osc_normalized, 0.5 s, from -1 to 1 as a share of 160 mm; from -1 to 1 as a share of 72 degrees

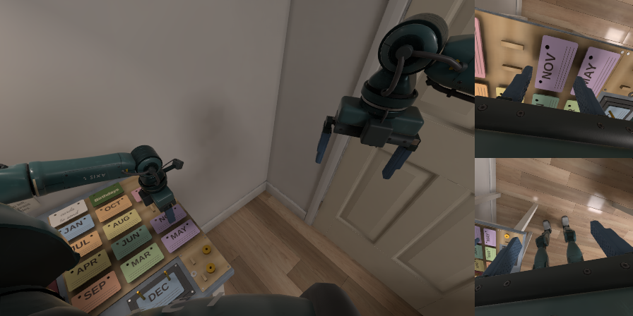R 464 -74 336, 0 0 -100, 0 -100 0, 110. L 389 365 54, 0 0 -100, -48 -88 0, 66. Base. Head 20 43. Camera 107 29 628, 69 25 -68, 34 -94 0

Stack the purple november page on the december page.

[0.000, 0.000, 0.000, 0.000, 0.000, 0.000, -1.00, 0.003, -0.001, -0.144, 0.000, 0.000, 0.000, -0.20, 0.000, 0.000, 0.000, 0.000, 0.000]
